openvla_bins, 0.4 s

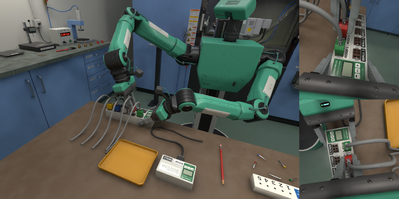R -75 30 700, 28 88 38, -33 46 -82, 17. L -19 79 735, -77 37 52, 34 -46 82, 78. Camera 460, 3 -87 -50

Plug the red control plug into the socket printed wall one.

145 117 143 128 129 129 1 128 128 128 128 128 128 158
